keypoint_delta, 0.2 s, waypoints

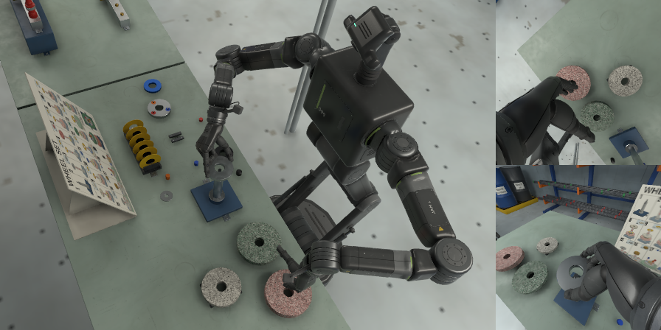R 48 1230 827, 41 80 -43, -74 1 -68, 55, tips 15 1 125, 13 98 126, 6 45 63, -10 43 56, -22 42 51. L 246 1248 504, -43 65 62, -31 -75 58, 96, tips 15 12 123, 21 -106 124, 4 -106 125, -13 -107 122, -28 -104 102. Base. Camera 2294, 9 82 56, 99 -11 0

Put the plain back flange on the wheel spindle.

R499503502492498489514498509t502537496i503465501m500500500r500500500l500500500 L500500500501500500500500500 B500500500
